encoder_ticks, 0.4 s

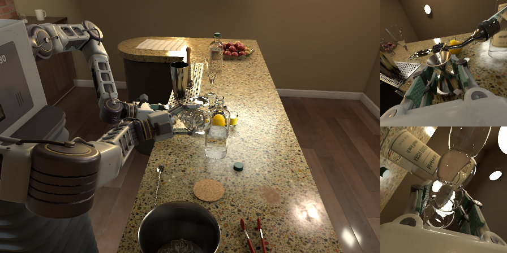R joints 82 4 -114 99 -25 -77 -173, 573 218 191, 89 44 9, -21 24 95, 60. L joints 15 84 -63 139 -28 -86 -66, 453 412 85, 84 48 -27, 50 -87 0, 38. Torso joints 479. Camera 624 -573 644, -7 85 -53, 100 9 1
2982,2093,750,3171,1769,1176,83,60,2219,3002,1330,3626,1728,1070,1297,38,479

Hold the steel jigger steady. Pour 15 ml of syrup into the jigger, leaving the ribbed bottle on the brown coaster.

2983,2094,751,3172,1769,1176,84,50,2219,3002,1330,3626,1727,1070,1297,30,479
